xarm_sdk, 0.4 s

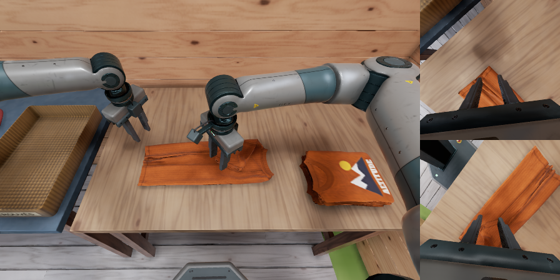R 470 -35 921, 5 1 -100, 84 53 4, 44. L 594 233 916, 10 -3 -100, 85 -52 10, 44. Base. Camera 132 -1 1441, 63 -1 -78, -2 -100 0
right.set_servo_cartesian([470.3, -35.1, 921.1, 177.4, 1.0, 122.2])
right.set_gripper_position(294)
left.set_servo_cartesian([593.9, 232.9, 915.7, 174.5, -1.5, 58.7])
left.set_gripper_position(292)
base.move(0.0, 0.0, 0.0)

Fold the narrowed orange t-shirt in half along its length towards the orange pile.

right.set_servo_cartesian([463.5, 17.4, 914.9, 178.7, 0.8, 139.4])
left.set_servo_cartesian([602.5, 235.2, 909.8, 177.2, -1.0, 41.6])
